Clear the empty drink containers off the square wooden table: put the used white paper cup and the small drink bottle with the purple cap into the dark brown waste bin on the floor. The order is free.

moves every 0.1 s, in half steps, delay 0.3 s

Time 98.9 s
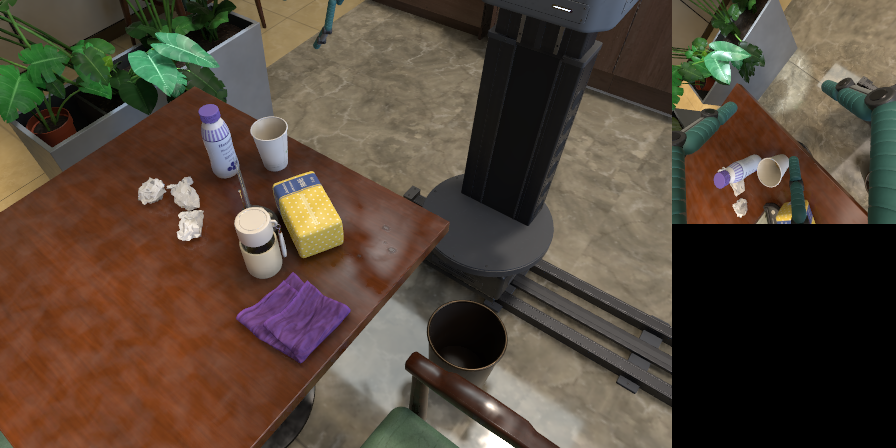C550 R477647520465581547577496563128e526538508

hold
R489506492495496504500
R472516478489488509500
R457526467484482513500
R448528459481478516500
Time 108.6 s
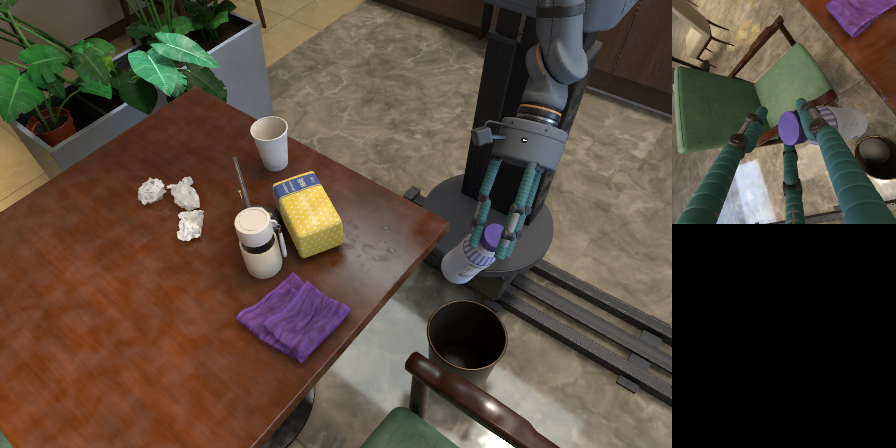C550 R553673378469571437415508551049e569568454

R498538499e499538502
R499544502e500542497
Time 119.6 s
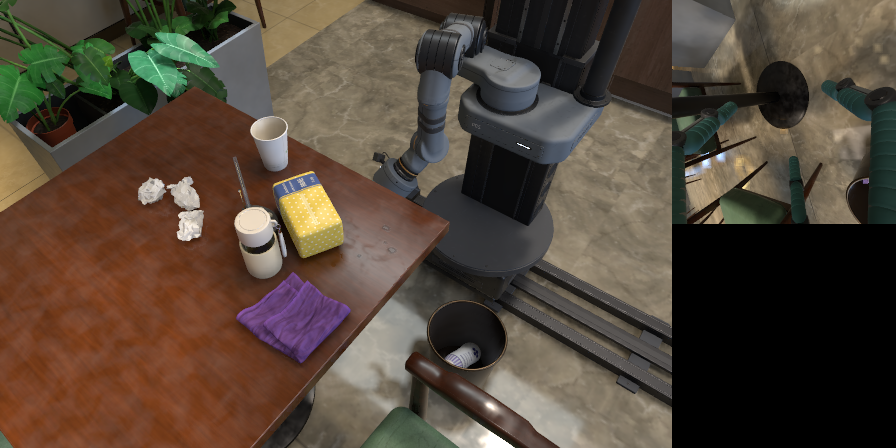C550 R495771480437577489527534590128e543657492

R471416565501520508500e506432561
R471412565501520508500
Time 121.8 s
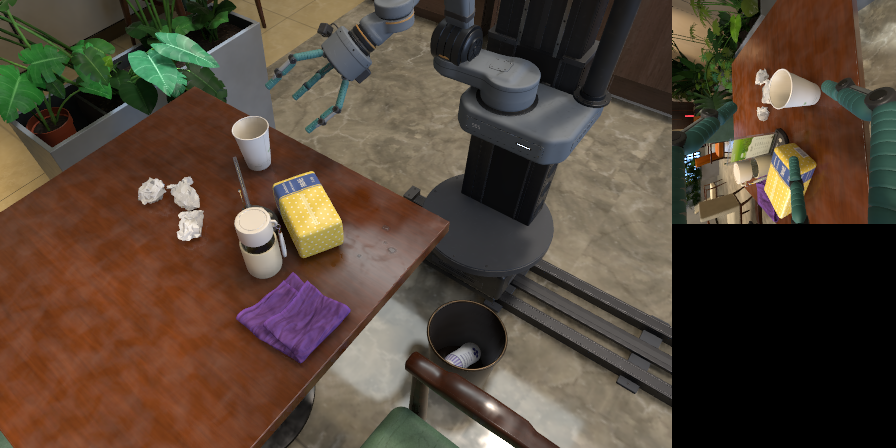C550 R462680485422558476502541591128e557614542

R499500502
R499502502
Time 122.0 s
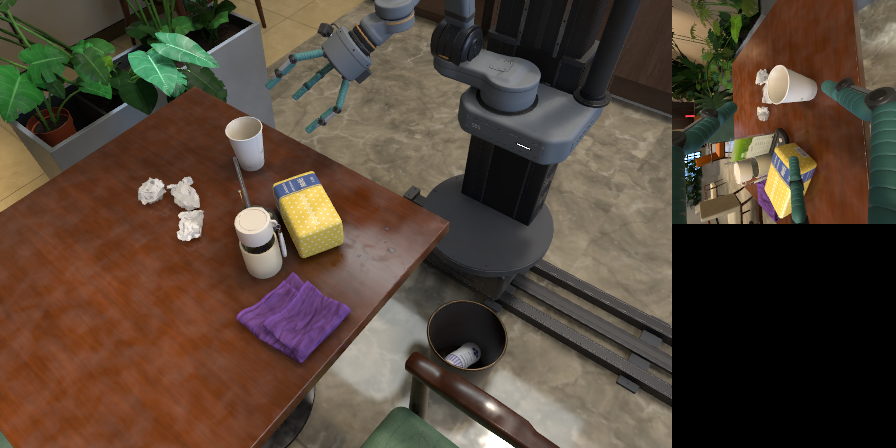C550 R462680485422558476502541591128e557614542

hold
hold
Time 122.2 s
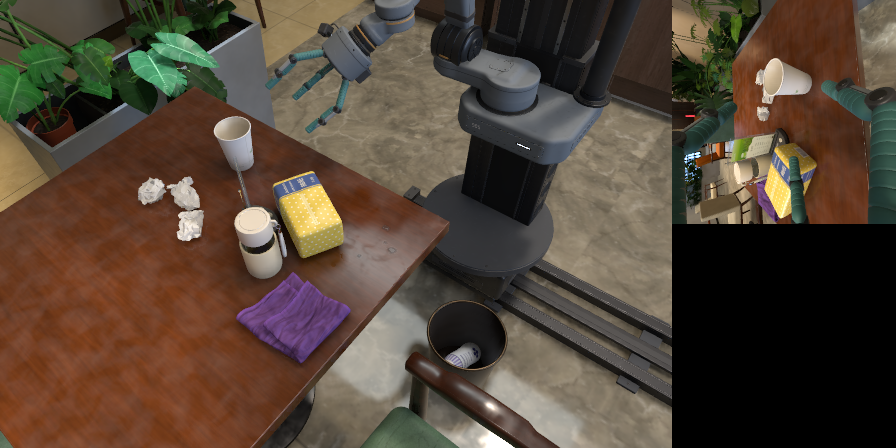C550 R462680485422557476502541591128e557614542

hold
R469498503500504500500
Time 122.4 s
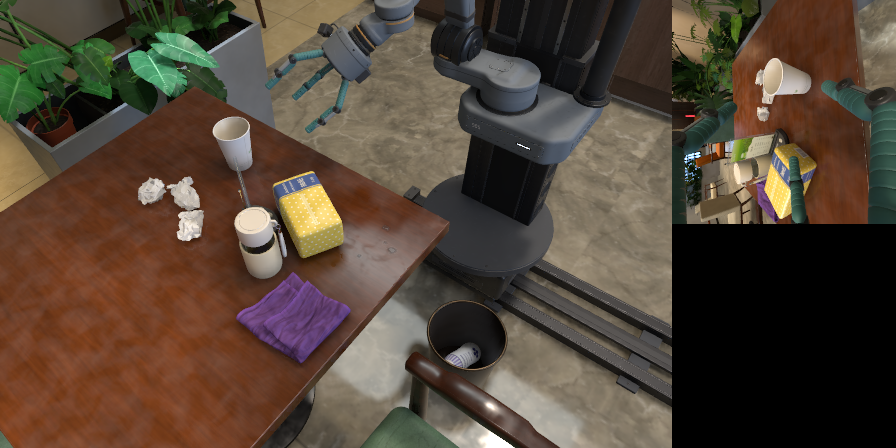C550 R462680485422557476502541591128e557614542

R434498503500508500500
R412502500500510500500
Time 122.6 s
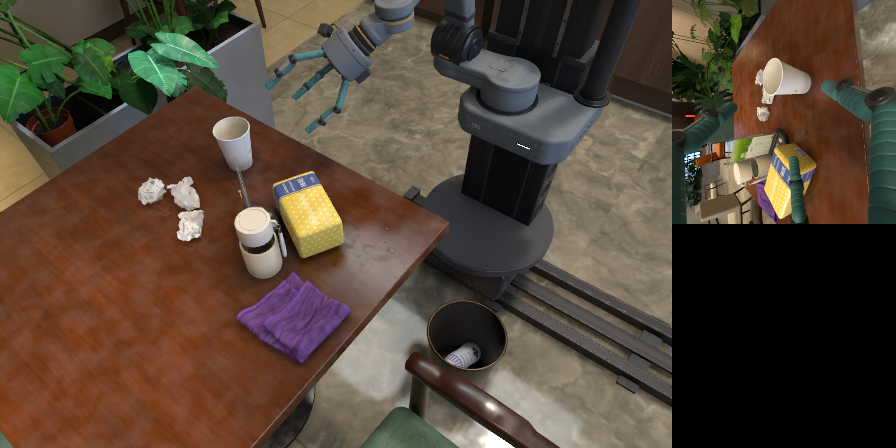C550 R462680485422557476502541591128e557614542

R405504500500510500500
R406520495500508500500
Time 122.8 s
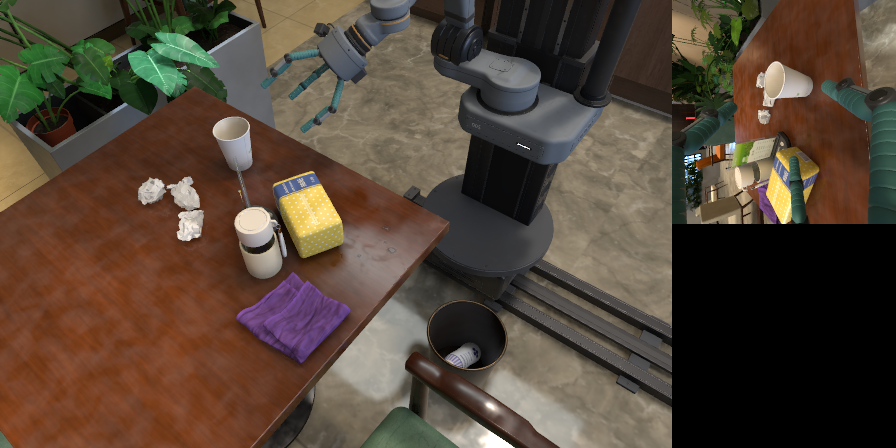C550 R457680485421557478504541591128e555614541

R409538490
R417546486500502503500
